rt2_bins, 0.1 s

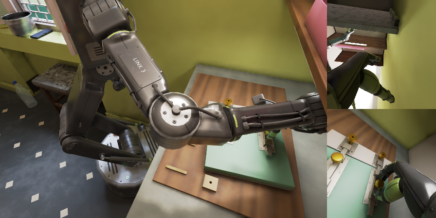R 437 -524 883, -1 0 -100, 76 65 -1, 34, tips 15 22 124, 24 71 126, 6 71 125, -10 41 66, -21 39 60. L 227 188 798, 62 28 73, -45 89 3, 96, tips 15 12 123, 21 -106 124, 4 -106 125, -13 -107 122, -28 -104 102. Base. Camera -2 -711 1344, 24 65 -72, 92 -38 -3

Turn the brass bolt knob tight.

0 128 128 127 126 128 169 165 128 128 128 128 128 128 128 128 128 128 128 128 128 128 128 128 128 128 128 128 128 0 128 128 128 128 128 128 128 128 128 128 128 128 128 128 128 128 128 128
